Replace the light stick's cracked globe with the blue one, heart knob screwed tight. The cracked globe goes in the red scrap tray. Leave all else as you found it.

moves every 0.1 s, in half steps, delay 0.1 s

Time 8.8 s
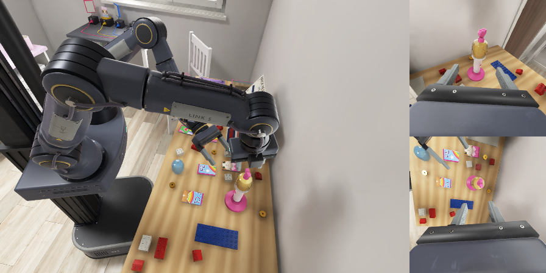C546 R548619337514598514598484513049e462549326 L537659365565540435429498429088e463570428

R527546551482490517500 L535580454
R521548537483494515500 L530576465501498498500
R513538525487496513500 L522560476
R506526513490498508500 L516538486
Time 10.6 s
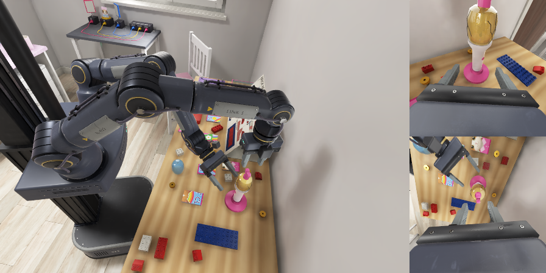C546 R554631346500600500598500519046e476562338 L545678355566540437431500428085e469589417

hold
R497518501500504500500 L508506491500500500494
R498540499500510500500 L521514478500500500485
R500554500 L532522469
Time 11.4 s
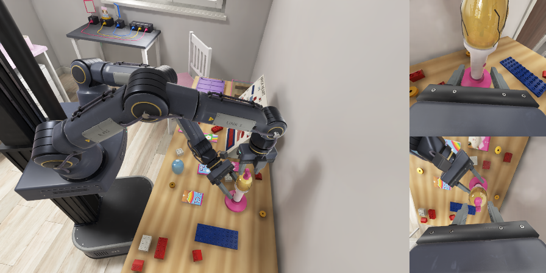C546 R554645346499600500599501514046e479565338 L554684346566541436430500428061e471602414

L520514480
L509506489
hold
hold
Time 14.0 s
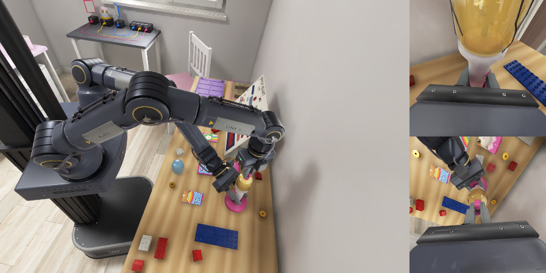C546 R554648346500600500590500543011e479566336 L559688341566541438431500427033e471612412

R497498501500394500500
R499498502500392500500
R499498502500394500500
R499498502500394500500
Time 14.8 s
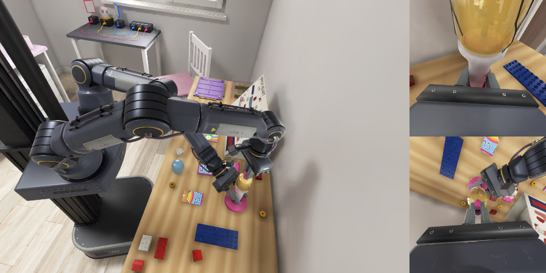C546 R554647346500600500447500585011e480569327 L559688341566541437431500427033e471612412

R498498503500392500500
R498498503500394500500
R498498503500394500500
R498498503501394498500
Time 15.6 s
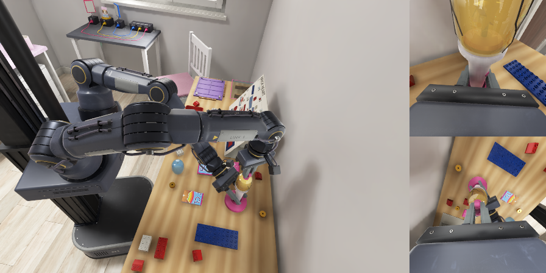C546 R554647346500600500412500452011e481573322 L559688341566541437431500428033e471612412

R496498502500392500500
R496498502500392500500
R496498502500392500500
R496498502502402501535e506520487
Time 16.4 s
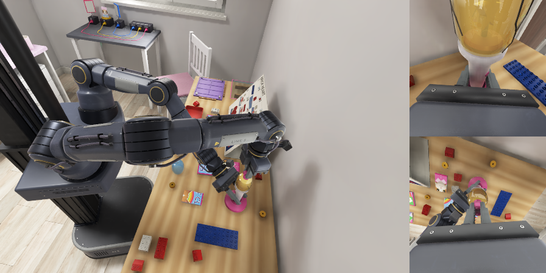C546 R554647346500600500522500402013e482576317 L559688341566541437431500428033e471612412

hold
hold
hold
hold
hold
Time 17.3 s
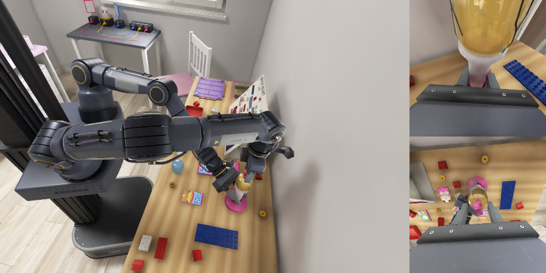C546 R554647346500600500478500403046e482575319 L559688341566541437431500428033e471612412

R499498502498610499500
R497498501498610499500
R497498501500610500500
R497498501500610500500e501498510
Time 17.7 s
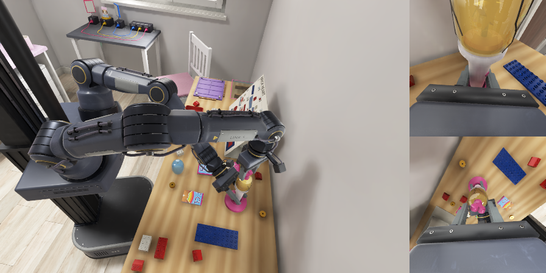C546 R554648346500600500412500452046e481573322 L559688341566541437431500428033e471612412

R496496502500608500500
R497498501500608500500
R497498501500610500500
R496498502500610500500
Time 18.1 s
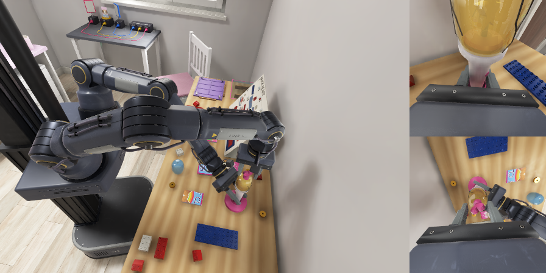C546 R554647346500600500405500532046e481571324 L559688341566541437431500428033e471612412

R497498501500610500500
R499498502500610500500
R497498501500612500500
R496496502500612500500
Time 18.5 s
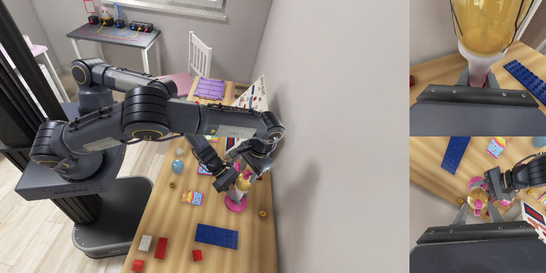C546 R554648346500600500460500592046e480569328 L559688341566541437431500428033e471612412

R497496501500612500500
R499498502500612500500
R499498502499610502500
R496498502499608502500
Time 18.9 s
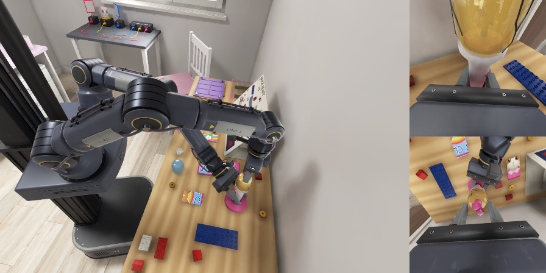C546 R554647346500600500543500590046e479567332 L559688341566541437431500428033e471612412

R496498502500608500500e501498513
R497498501498610499500
R497498501498610499500
R498498503500610500500
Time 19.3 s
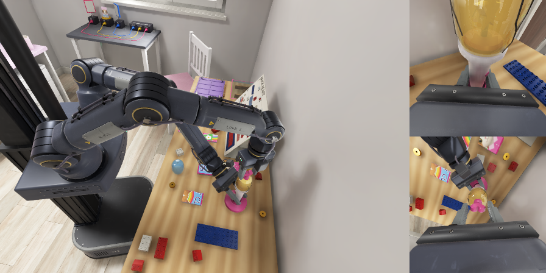C546 R554647346500600500598500519046e479566337 L559688341566541437431500428033e471612412

R497498501500610500500
R497498501500610500500
R497498501499610497500
R497498501498610499500
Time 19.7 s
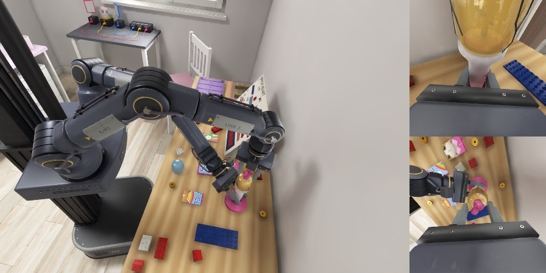C546 R554647346500600500586500449046e479565341 L559688341566541437431500428033e471612412

R498498503500612500500
R499498502500602500500
R497498501500564500500
R497498501500522500500
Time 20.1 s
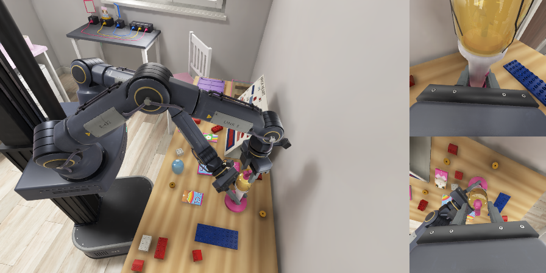C546 R554647346500600500524500403046e479565346 L559688341566541437431500428033e471612412

hold
R496498502498500499460
R496498502498498499460
R497498501500498500460
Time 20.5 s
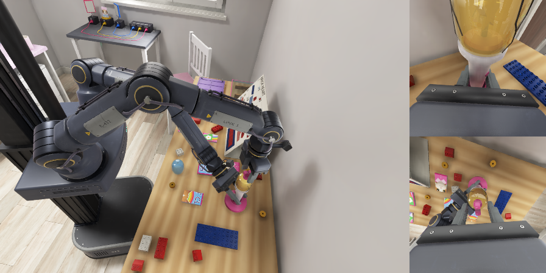C546 R554648346500600500521500402046e479565347 L559688341566541437431500428033e471612412

hold
R497498501500500500465
hold
hold
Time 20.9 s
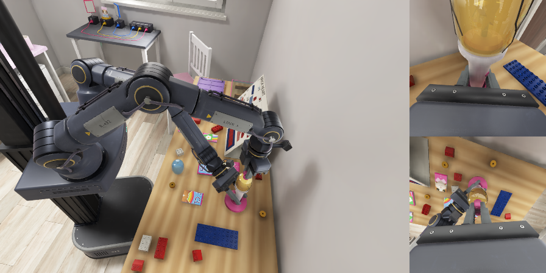C546 R554648346500600500522500402011e479565346 L559688341566541437431500428033e471612412

hold
R499496502500492500500
R497496501500454500500
R497498501501412498500
R497498501501392498500
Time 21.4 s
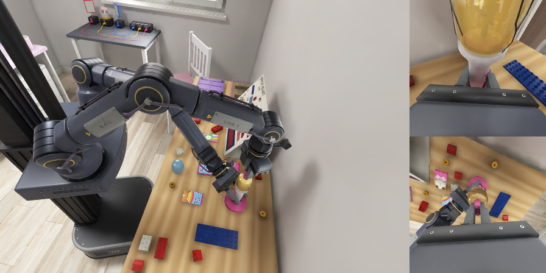C546 R554648346500600500544500410011e479565344 L559688341566541437431500428033e471612412

R499498502500390500500
R498498503500390500500
R497498501500388500500
R497498501500392500500
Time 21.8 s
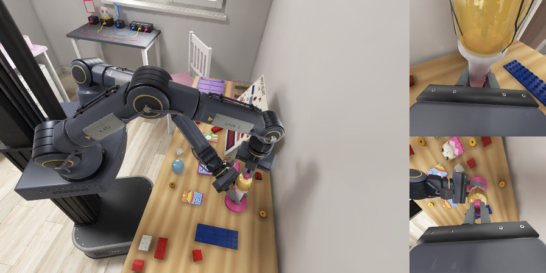C546 R554647346500600500593500464011e479565341 L559688341566541437431500428033e471612412

R497498501502390501500e504510472
R496498502500390500500
R496498502500390500500
R496498502500388500500
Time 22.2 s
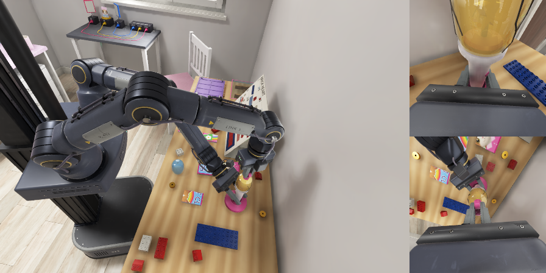C546 R554647346500600500590500544011e479566336 L559688341566541437431500428033e471612412

R497498501502390501500
R497498501500390500500
R496498502500388500500
R496498502500390500500
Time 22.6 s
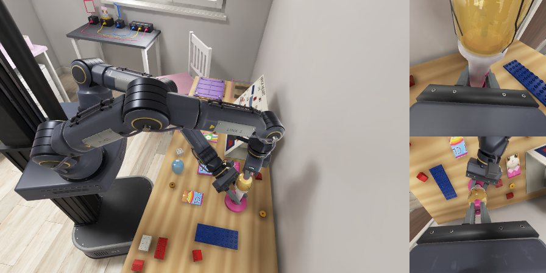C546 R554647346501600500517500599011e480567330 L559688341566541437431500428033e471612412

R496498502499390502500
R496498502499388502500
R497498501500390500500
R497498501500390500500
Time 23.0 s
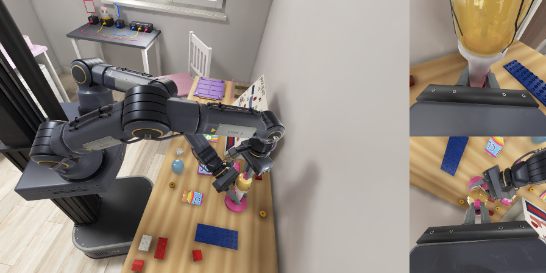C546 R554647346500600500446500584011e480568328 L559688341566541437431500428033e471612412

R496498502499392502500
R496498502500390500500
R496498502500390500500e506518483
R497498501500390500500
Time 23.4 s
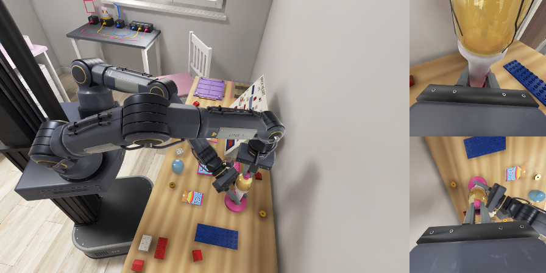C546 R554647346500600500400500507011e481571323 L559688341566541437431500428033e471612412

R497498501500388500500
R496498502500388500500
R498498503500392500500
R496498502500390500500
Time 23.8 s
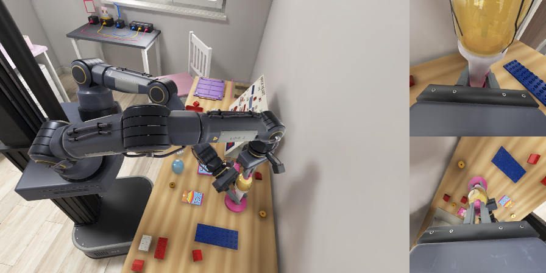C546 R554647346500600500421500438011e481573321 L559688341566541437431500428033e471612412

R496498502500388500500
R496498502500388500500
R499498502500396500535
R498498503500434500500
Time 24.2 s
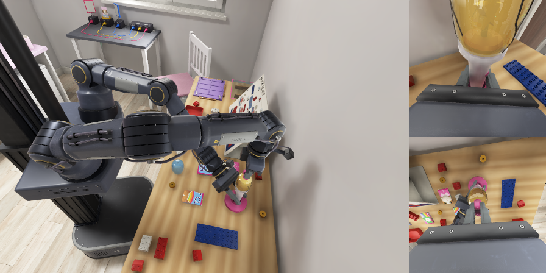C546 R554647346500600500503500400011e482576318 L559688341566541437431500428033e471612412

hold
R497498501
R497498501500500500500
hold
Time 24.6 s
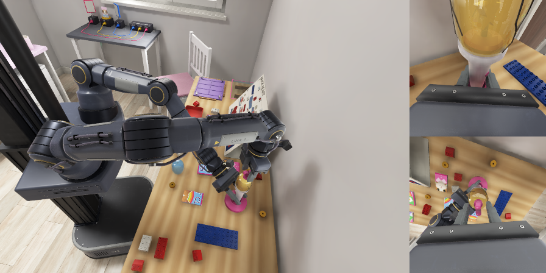C546 R554647346500600500522500402046e482576318 L559688341566541437431500428033e471612412

hold
hold
R497498501500546500500
R497498501500592500500e501498506
R497496501498608499500
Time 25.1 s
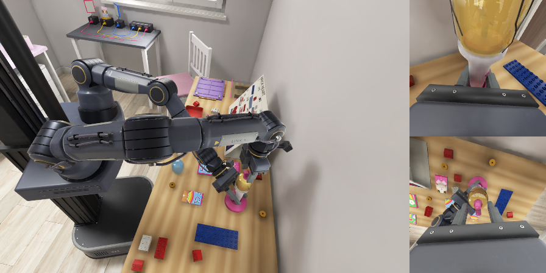C546 R554647346499600500508500400046e482576318 L559688341566541437431500428033e471612412

R497498501498610499500
R498498503500608500500
R497498501500610500500
R497498501498610499500
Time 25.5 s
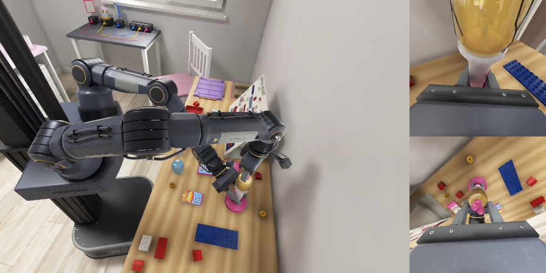C546 R554647346500600500424500435046e481573321 L559688341566541437431500428033e471612412

R497498501498610499500
R498496503500612500500
R497498501500612500500
R497498501500610500500
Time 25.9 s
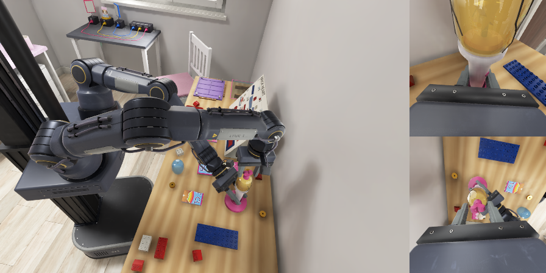C546 R554647346500600500400500502046e481571324 L559688341566541437431500428033e471612412

R496498502500610500500e500498512
R498498503500610500500
R497498501500610500500
R497496501498610499500
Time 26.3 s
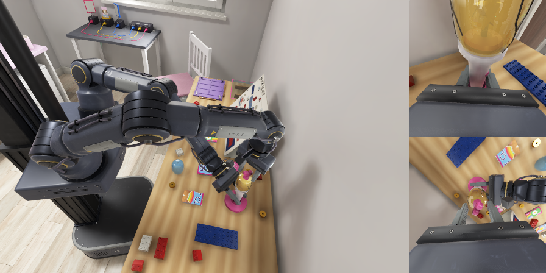C546 R554647346500600500443500582046e480569328 L559688341566541437431500428033e471612412

R497498501500610500500
R497498501500608500500
R499498502500610500500
R498498503500612500500
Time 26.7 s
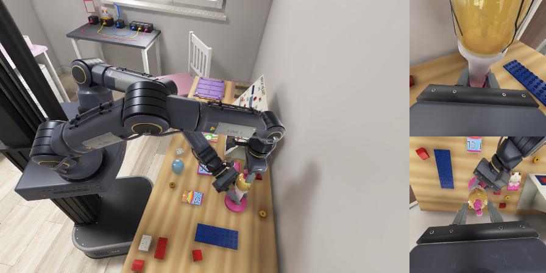C546 R554647346500600500512500599046e480567331 L559688341566541437431500428033e471612412

R496498502500612500500
R497498501500610500500
R497498501500610500500
R497498501500612500500
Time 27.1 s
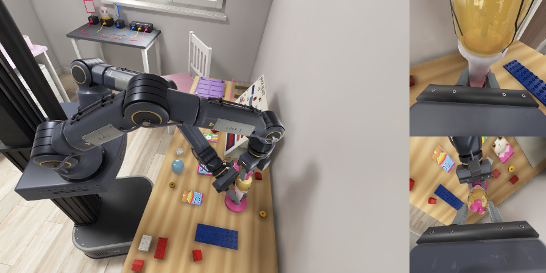C546 R554647346500600500582500558046e479566335 L559688341566541437431500428033e471612412

R496498502500610500500e502502516
R498498503500610500500
R497498501498610499500
R497498501498612499500
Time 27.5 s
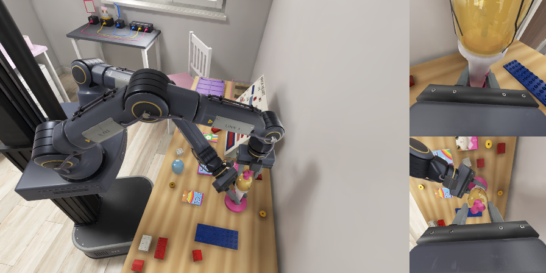C546 R554647346500600501598500478046e479565339 L559688341566541437431500428033e471612412

R497498501500610500500
R499498502500610500500
R499496502500604500500
R496496502500562500500
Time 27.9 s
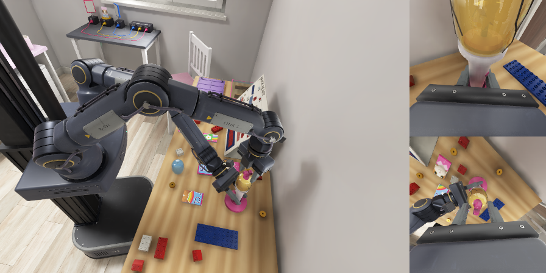C546 R554647346500600500548500412046e479565344 L559688341566541437431500428033e471612412

R497498501500522500500
hold
R496500502500498500460
R496498502500498500460
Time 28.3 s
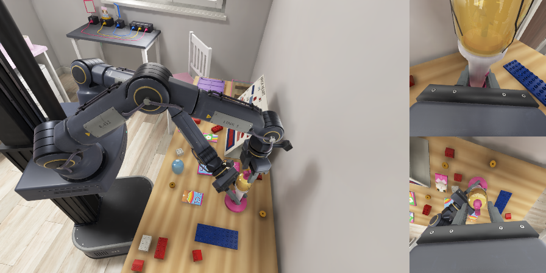C546 R554647346500600500521500402046e479565346 L559688341566541437431500428033e471612412

R497498501498500499460
R497498501
R498498503500500500463
hold
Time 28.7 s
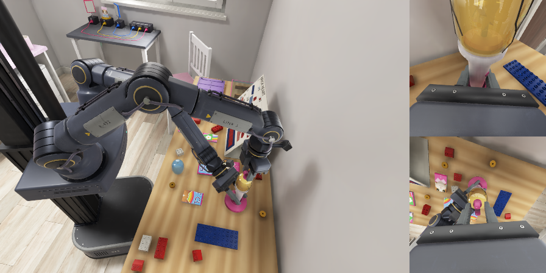C546 R554647346500600500522500402023e479565346 L559688341566541437431500428033e471612412

R497498501
hold
R497498501500492500500
R497498501500454500500
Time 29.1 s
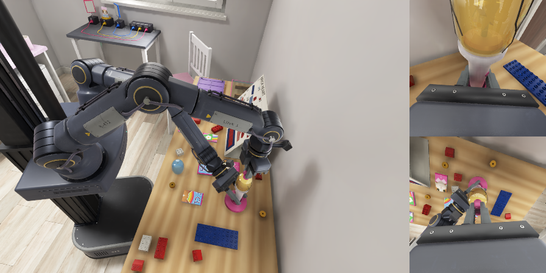C546 R554647346500600500522500402011e479565346 L559688341566541437431500428033e471612412

R497498501500412500500
R497498501500394500500
R497498501500388500500
R497498501500390500500
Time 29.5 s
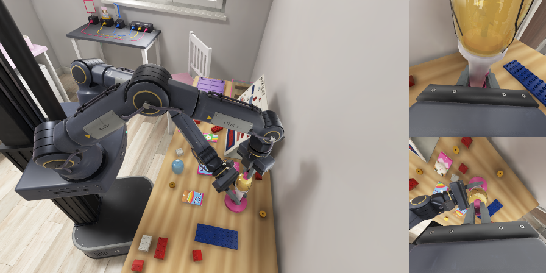C546 R554647346500600500570500429011e479565343 L559688341566541437431500428033e471612412

R497498501500392500500
R497498501500390500500
R497498501500390500500
R497498501500388500500
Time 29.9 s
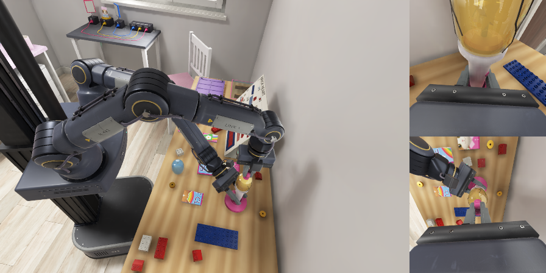C546 R554647346500600500599500514011e479565337 L559688341566541437431500428033e471612412

R497498501500390500500e507510474
R497498501500388500500
R497498501500388500500
R496498502500388500500
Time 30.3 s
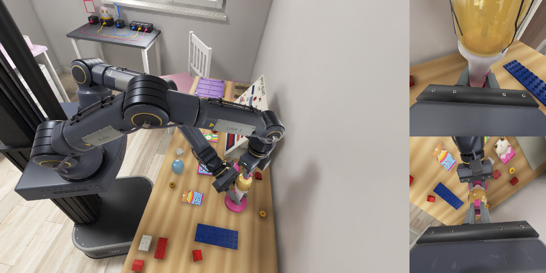C546 R554647346500600500555500583011e479567332 L559688341566541437431500428033e471612412

R496498502500392500500
R497498501500390500500
R497498501500390500500
R497498501500388500500
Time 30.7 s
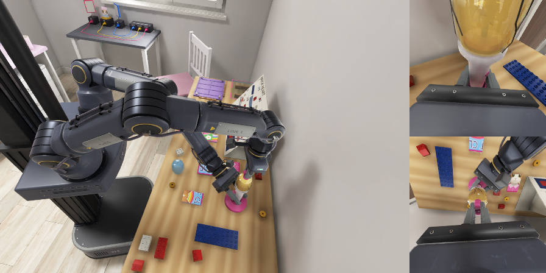C546 R554647346500600500486500599011e480568329 L559688341566541437431500428033e471612412

R496498502500390500500
R496498502500392500500
R496498502500390500500
R497498501500390500500
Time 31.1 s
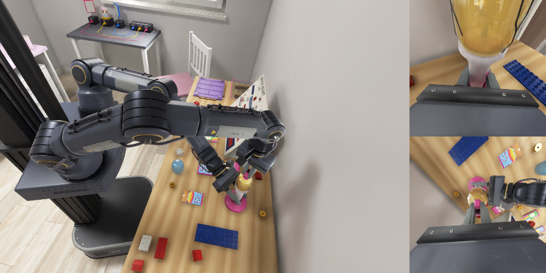C546 R554647346500600500417500556011e480569326 L559688341566541437431500428033e471612412

R497498501500388500500
R497498501500390500500
R496498502500390500500
R496498502500388500500e506520483
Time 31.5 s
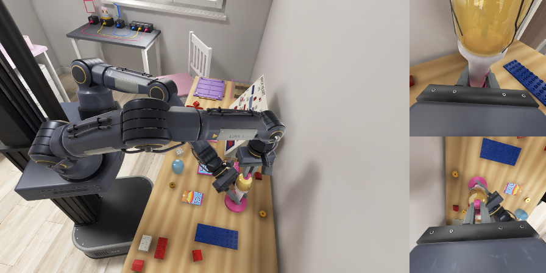C546 R554647346500600500403500476011e481571323 L559688341566541437431500428033e471612412

R497498501500390500500
R497498501500390500500
R496498502500388500500
R496498502500388500500
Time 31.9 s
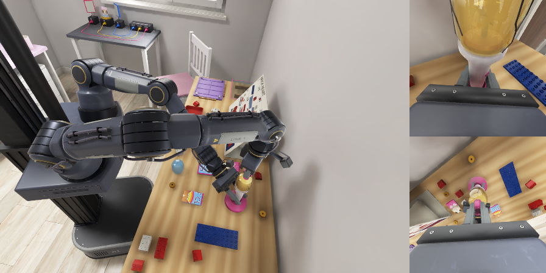C546 R554647346500600500463500407011e481575318 L559688341566541437431500428033e471612412

R496498502500400500535
R496498502500436500500
hold
hold
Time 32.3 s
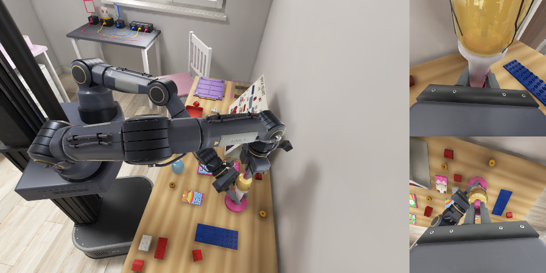C546 R554647346500600500520500402015e482576317 L559688341566541437431500428033e471612412

R499498502
hold
hold
hold
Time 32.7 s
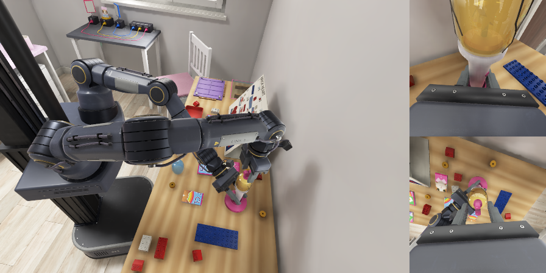C546 R554647346500600500522500402046e482576317 L559688341566541437431500428033e471612412

R497498501500546500500
R497498501500592500500
R497498501500608500500
R498498503500612500500
